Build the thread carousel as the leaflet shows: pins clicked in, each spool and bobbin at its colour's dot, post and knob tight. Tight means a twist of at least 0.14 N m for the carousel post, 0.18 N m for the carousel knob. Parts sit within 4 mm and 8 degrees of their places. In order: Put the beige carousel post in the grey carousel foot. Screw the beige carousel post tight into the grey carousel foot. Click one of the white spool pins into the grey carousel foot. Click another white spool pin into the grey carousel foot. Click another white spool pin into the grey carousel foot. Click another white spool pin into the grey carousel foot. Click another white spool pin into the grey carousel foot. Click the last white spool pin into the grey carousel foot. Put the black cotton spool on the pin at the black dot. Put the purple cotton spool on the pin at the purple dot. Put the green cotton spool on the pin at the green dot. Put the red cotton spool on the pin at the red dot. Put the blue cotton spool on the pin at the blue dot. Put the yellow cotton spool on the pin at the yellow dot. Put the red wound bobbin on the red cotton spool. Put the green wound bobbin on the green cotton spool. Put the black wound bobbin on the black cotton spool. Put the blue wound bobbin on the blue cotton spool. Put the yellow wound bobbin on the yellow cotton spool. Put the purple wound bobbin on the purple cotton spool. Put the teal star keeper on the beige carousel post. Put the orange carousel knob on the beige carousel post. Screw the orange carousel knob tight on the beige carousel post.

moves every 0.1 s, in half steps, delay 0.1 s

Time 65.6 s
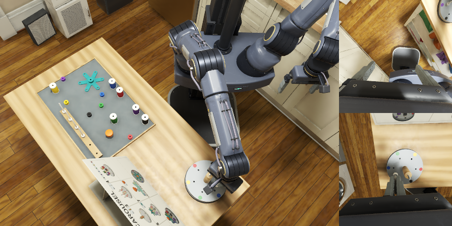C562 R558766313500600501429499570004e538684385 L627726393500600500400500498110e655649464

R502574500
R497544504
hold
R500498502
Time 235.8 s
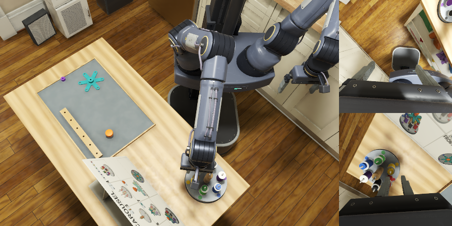C562 R530762327500600500401500510029e542669397 L627726393500600500400500498110e655649464

R409496575
R407500576
R409506575500502500500
R407506574
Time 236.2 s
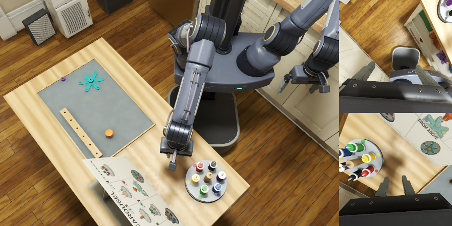C562 R511762342500600499401501511034e532661405 L627726393500600500400500498110e655649464

R410508573
R410510573e458482525
R409510575502502502500
R412510573
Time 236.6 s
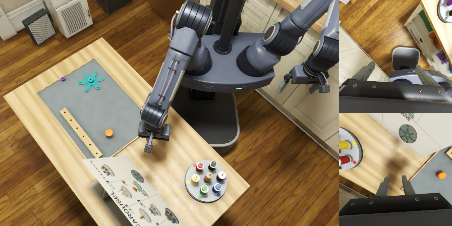C562 R490765359500600500401500512034e522656411 L627726393500600500400500498110e655649464

R410512573500502500500
R410512573
R409512575
R409514575
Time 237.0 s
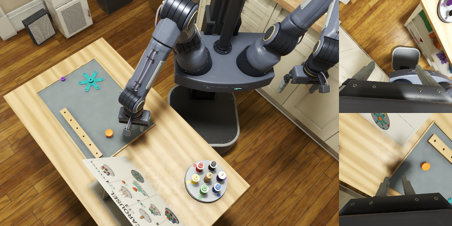C562 R473767372500600500401501512034e510655416 L627726393500600500400500498110e655649464

R412514573
R411514575500502502500
R409514575
R410514573500502500500e453516502
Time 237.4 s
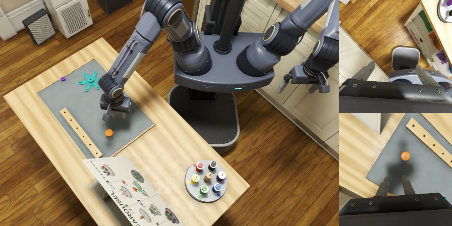C562 R452771389500600499401500513034e499656420 L627726393500600500400500498110e655649464

R412514571
R411516575
R412516573
R409516575500502502500
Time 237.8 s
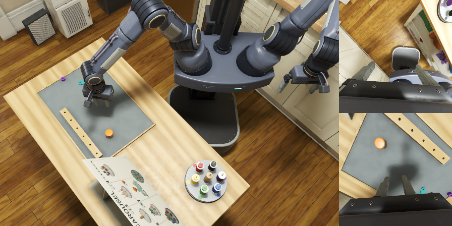C562 R435774402501600500401501514034e488661420 L627726393500600500400500498110e655649464

R412516573
R412516573
R412518573
R414518571500502500500
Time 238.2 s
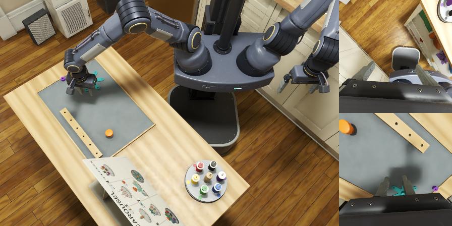C562 R416778417500600500401500514034e475668421 L627726393500600500400500498110e655649464

R411518575
R411518575e438558514
R412520573
R414520569
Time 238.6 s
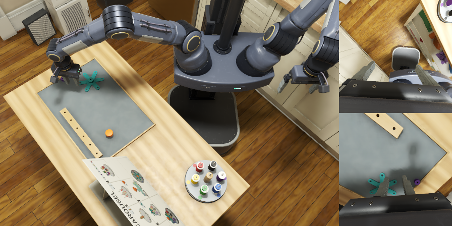C562 R397782432501600500401501515034e462681424 L627726393500600500400500498110e655649464

R425522563500502502500
R443520549
R470512526
R490502511
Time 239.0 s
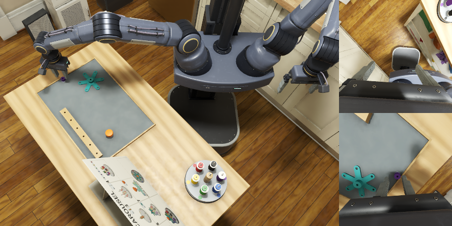C562 R385787442501600500401501516034e453691430 L627726393500600500400500498110e655649464

hold
hold
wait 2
R502498500
R504496499
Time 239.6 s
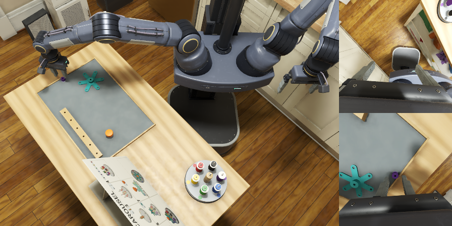C562 R385786442500600500401500516034e453691430 L627726393500600500400500498110e655649464

hold
hold
hold
R502514502
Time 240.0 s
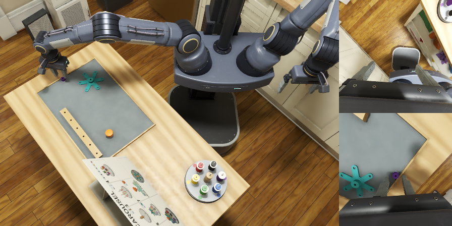C562 R385786442500600500401500516034e453691430 L627726393500600500400500498110e655649464

R502530502
R500534502
R500526502
R502514500
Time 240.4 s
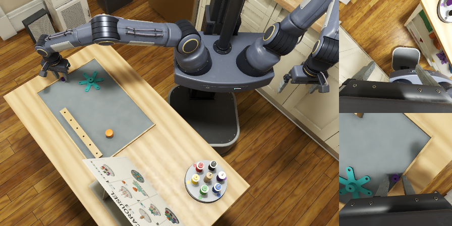C562 R385793442500600500401500516034e451695430 L627726393500600500400500498110e655649464

hold
hold
R502496500500500500466
hold
hold
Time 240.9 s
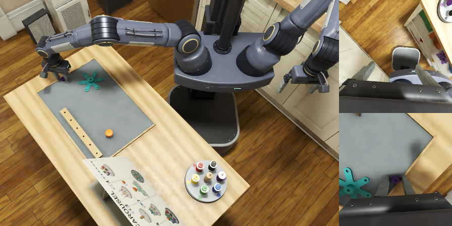C562 R385793442500600500401500516034e451695430 L627726393500600500400500498110e655649464

R500498502
hold
hold
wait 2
R515480494
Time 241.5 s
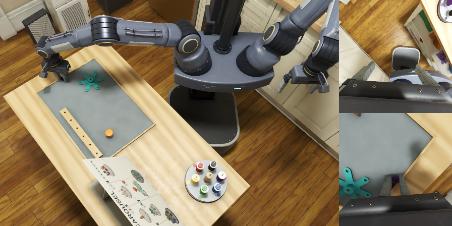C562 R385793442500600500401500516019e451695430 L627726393500600500400500498110e655649464

R530462484
R555454465
R580458448e559428466
R591466442
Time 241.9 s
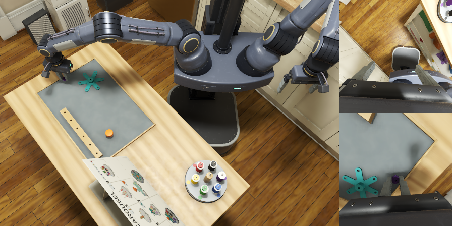C562 R393786437500600500401500516019e460683425 L627726393500600500400500498110e655649464

R595472440
R595476440
R595476440
R597478438
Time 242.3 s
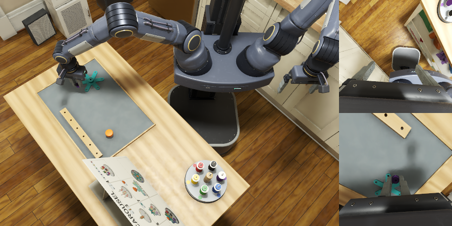C562 R415780422500600500401500516019e473669422 L627726393500600500400500498110e655649464

R595480440
R597480438e565458495
R595480438
R595482438
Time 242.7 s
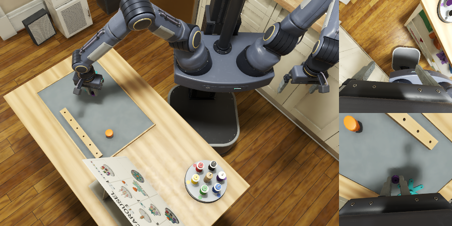C562 R432777411500600500401500516019e487660421 L627726393500600500400500498110e655649464

R595482440
R597484440
R595484440
R595484438
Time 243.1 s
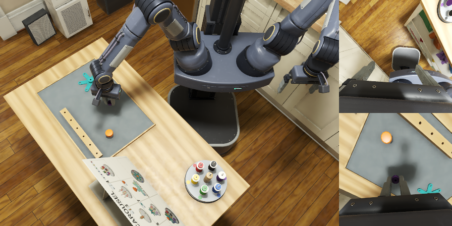C562 R452773398500600500401500516019e498655423 L627726393500600500400500498110e655649464

R595484438e558486490
R595486440
R595486438
R595486440
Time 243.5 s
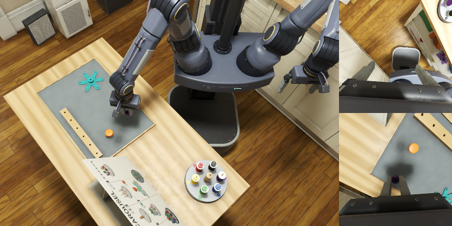C562 R475770383500600500401500516019e510652420 L627726393500600500400500498110e655649464

R595486440
R595486438
R595486436
R593488440
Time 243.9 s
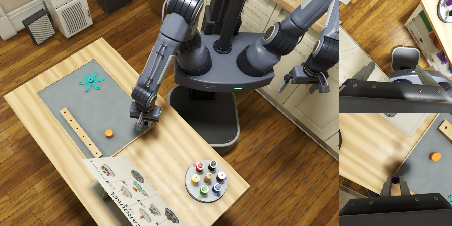C562 R492768371500600500401500516019e522652417 L627726393500600500400500498110e655649464

R595488440e563512480
R595488440
R595488440
R595488438
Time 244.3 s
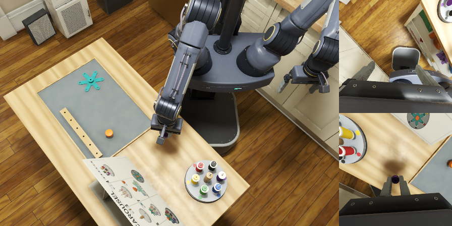C562 R512765358500600500401500516019e534655413 L627726393500600500400500498110e655649464

R595488438
R595490438
R593490438
R593490438
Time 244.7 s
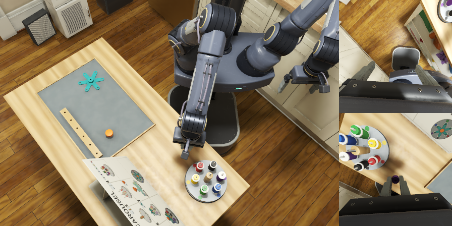C562 R533763345500600500401500516019e545661408 L627726393500600500400500498110e655649464

R593490440e550540472
R593492440e551546468
R593492440
R578498448
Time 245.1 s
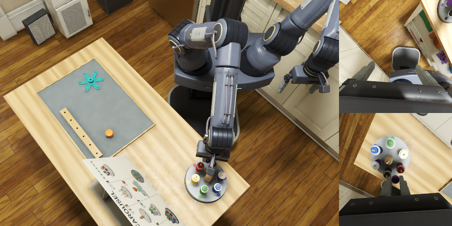C562 R555761330500600500401500516019e555670402 L627726393500600500400500498110e655649464

R562502460
R535502478
hold
R498498502
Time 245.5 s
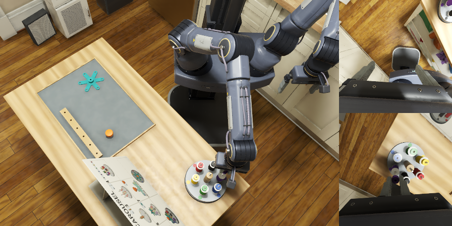C562 R564762325500600500401500516019e559676398 L627726393500600500400500498110e655649464

hold
hold
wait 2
R496500501
hold
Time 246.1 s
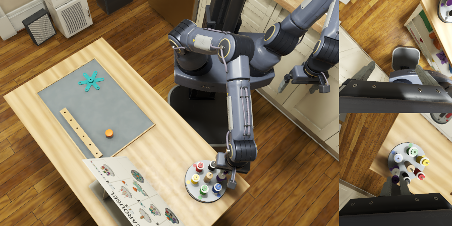C562 R564762325500600500401500516019e558676398 L627726393500600500400500498110e655649464

hold
hold
R497514504
R497528504
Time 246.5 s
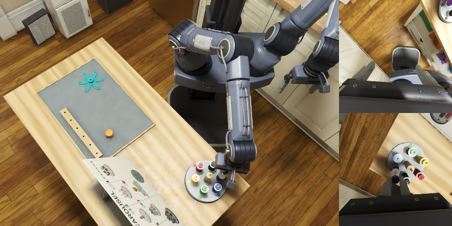C562 R563763325500600500401500516019e558676398 L627726393500600500400500498110e655649464

R497528504
R500518502
R500518502
R500524502
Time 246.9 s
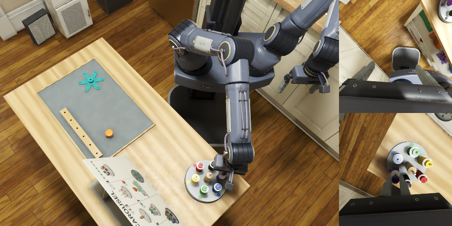C562 R563768325500600500401500516019e559678397 L627726393500600500400500498110e655649464

R498526502
R498524502500500500514
R497514504500500500510
hold
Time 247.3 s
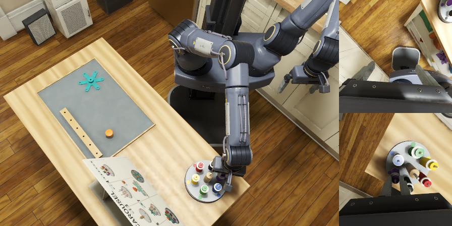C562 R563773325500600500401500516019e559680396 L627726393500600500400500498110e655649464

R500500502
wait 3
R498498502
hold
hold
R496470503
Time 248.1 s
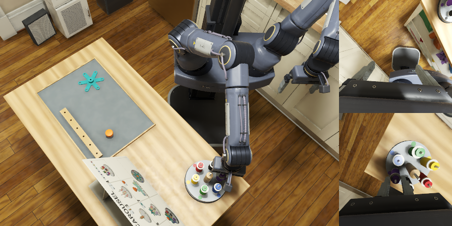C562 R563773325500600500401500516029e559680396 L627726393500600500400500498110e655649464

R491446507
R468440526e488458531
R441452549
R421468566
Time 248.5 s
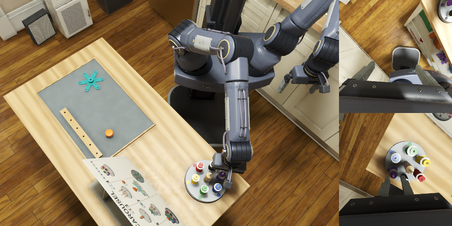C562 R557763330500600500401500516029e556671402 L627726393500600500400500498110e655649464

R412482573500502500513
R409494575
R409498575
R409502575
